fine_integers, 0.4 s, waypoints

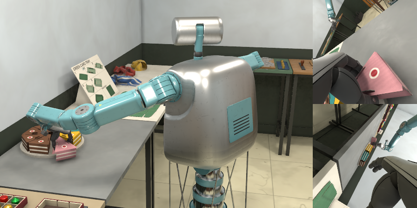R 486 -289 913, 92 19 -35, -20 98 0, 96, tips 15 -27 114, 21 121 114, 4 122 116. L 531 407 850, 21 -6 -97, 20 98 -2, 39, tips 15 -17 124, 21 -73 126, 4 -68 126. Base. Camera -913 1318 1598, 65 -69 -31, -73 -68 0
48650,-28895,91267,-1943,19165,1423,9600,1532,-2738,11421,2114,12096,11447,367,12171,11554,53065,40746,85045,2862,29062,-603,3859,1453,-1656,12435,2121,-7259,12578,414,-6771,12566,0,0,0

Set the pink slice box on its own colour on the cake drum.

48639,-28890,91274,-1953,19168,1414,9600,1583,-2765,11386,2105,12096,11423,375,12105,11578,53442,40702,84345,2852,29056,-531,2413,1603,-2537,12348,2096,-6542,12463,419,-6624,12499,16,-23,-1
